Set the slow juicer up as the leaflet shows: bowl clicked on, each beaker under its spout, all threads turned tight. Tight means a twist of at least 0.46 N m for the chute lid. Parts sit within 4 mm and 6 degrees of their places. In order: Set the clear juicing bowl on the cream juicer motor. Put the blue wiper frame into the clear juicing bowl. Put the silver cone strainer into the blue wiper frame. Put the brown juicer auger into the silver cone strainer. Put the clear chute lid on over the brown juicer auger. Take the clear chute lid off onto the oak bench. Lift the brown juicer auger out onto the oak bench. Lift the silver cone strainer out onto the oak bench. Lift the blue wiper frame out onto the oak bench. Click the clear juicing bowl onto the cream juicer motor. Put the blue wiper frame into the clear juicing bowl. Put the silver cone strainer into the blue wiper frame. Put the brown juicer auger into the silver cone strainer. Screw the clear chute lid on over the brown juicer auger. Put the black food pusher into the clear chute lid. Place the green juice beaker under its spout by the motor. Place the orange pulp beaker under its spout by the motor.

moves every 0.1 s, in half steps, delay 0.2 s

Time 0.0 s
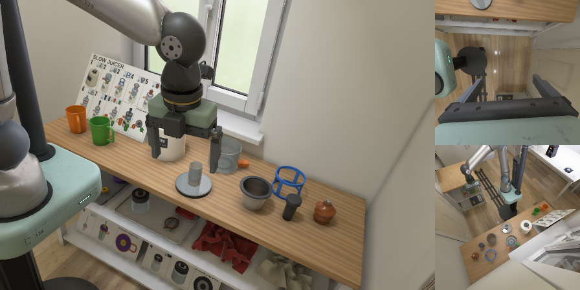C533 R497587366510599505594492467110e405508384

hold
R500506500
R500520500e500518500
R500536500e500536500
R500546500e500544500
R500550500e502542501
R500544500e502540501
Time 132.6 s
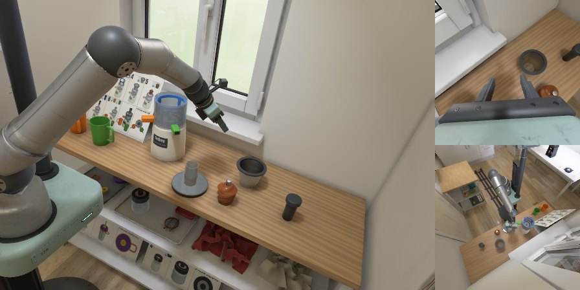C533 R527634487555578528546500411055e456548398

R572564466503506497500
R573564468502506499500
R571564468501506498500
R559554475e538548496
R545542481
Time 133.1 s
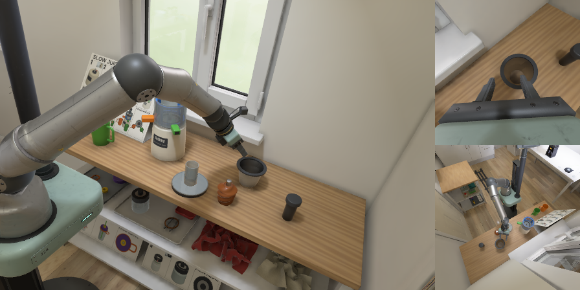C533 R548652478558577526541500409055e468560398

R526524488
R509508498
hold
R500500500
hold
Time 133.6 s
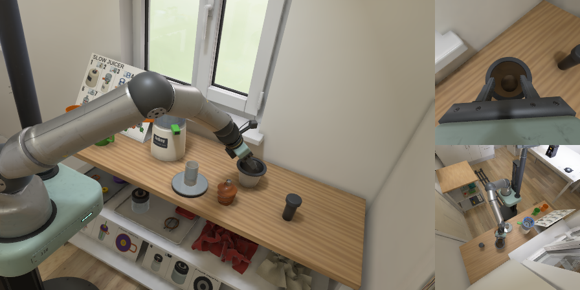C533 R556660475559577526540500408055e474568398

hold
R508512502
R515522504
R517526505
R513520506
R507512504
R504504501500500500530
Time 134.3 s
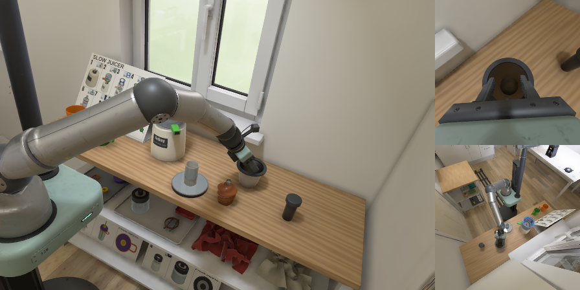C533 R559665475559577526540500408055e476572399

hold
R501498498
hold
hold
hold
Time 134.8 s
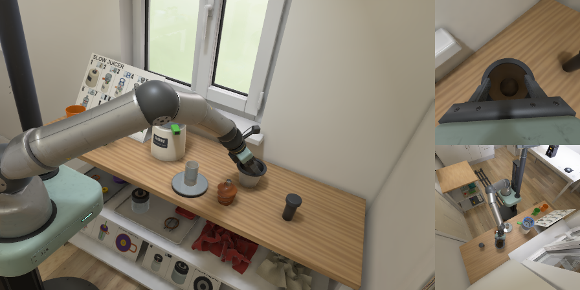C533 R559666476558577526540500408075e477574400

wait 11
R495468503500500500535
R488438505500498500500
R472418513501494498500
R455412519500492500500
R443408526500488500500
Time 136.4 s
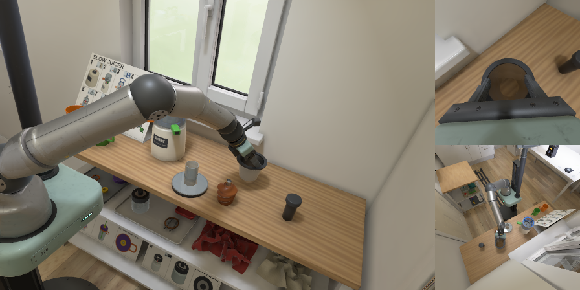C533 R557656476558577527541500409075e475570398

R439414527500486500500e465454476
R436418530500484500500
R434418530500484500500
R431418531500486500500
R431420531500486500500
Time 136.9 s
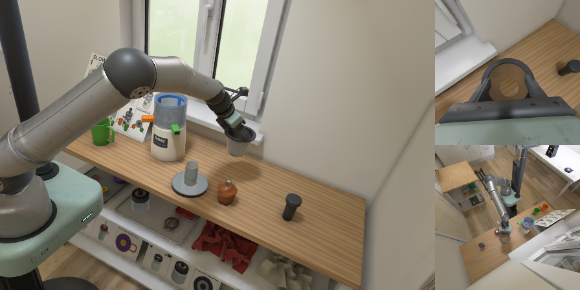C533 R541632484555576534552500415075e465556393

R429422530500484500500
R427424532499484502500
R426426534499484502500
R424430535500484500500
R418438536500486500500
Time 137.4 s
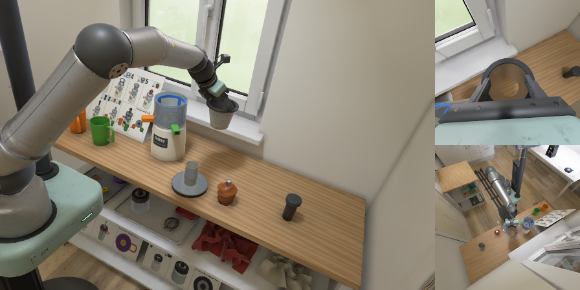C533 R523613491550577540563500422075e454546390

R413446538502486501500
R408460541500484500500e475484501
R404474542500484500500
R401494543500486500500
R404512542500488500500
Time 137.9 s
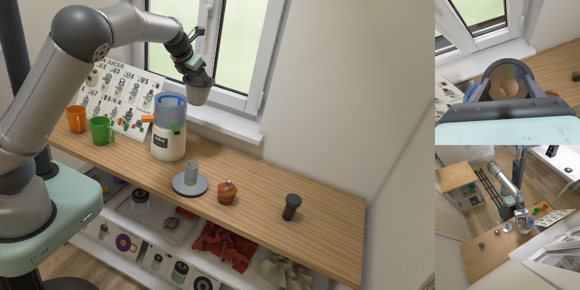C533 R497596503543577548575500433075e445539389

R420520534
R441520525
R467514516500498500500
R488504505
R498500499
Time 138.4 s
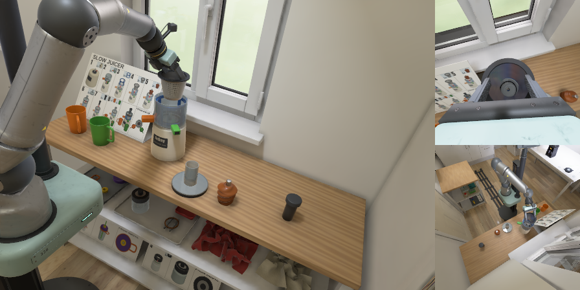C533 R476600512540577551579500439075e437535395

hold
hold
hold
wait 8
R500522500
R499544502
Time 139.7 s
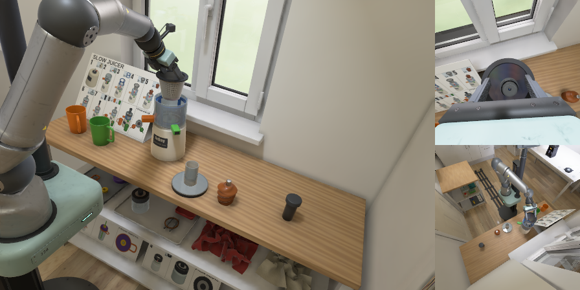C533 R475600513539577551579500439075e437535395

R501556502
R500562500
R501562498
R500558500
R498544499
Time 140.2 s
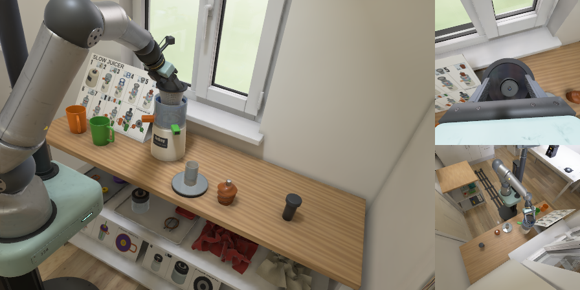C533 R475612513539577551579500439075e439536399

R498532499
R499526498
R501522498
R500512500
hold
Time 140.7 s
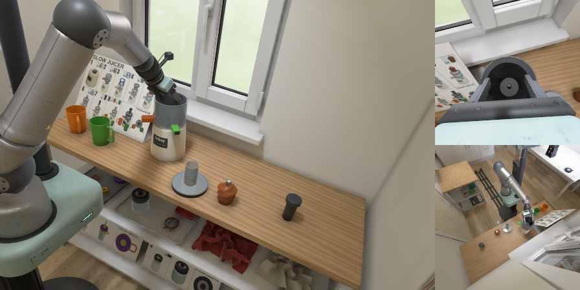C533 R475624513539577551579500439075e440538403

hold
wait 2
R500504500500500500490
R500502500500500500490
R500502500500500500490
R500498500500500500490
